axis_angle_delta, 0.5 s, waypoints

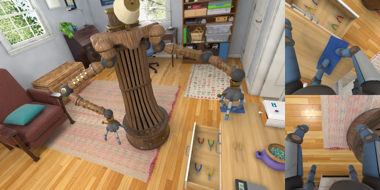R 290 -399 517, 0 0 -100, 0 100 0, 195, tips 0 -110 179, 109 0 179, 0 109 179, -109 0 179. L 758 455 799, 1 0 -100, -84 -54 -1, 36, tips 0 28 179, 146 0 158, 0 -28 179, -143 0 160. Camera 1330 -375 1632, -78 23 -58, 39 91 -16

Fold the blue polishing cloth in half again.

right position: 0.0 0.0 0.0; thumb: 0.0 0.0 0.0; index: 0.0 0.0 0.0; middle: 0.0 0.0 0.0; ring: 0.0 0.0 0.0
left position: -3.0 1.4 -0.2; rotation: 0.01 0.09 -1.00 8.3; gripper: 3.9; thumb: 0.0 0.2 0.1; index: 0.0 0.0 0.0; middle: -0.1 -0.1 0.0; ring: -0.3 0.0 -0.3
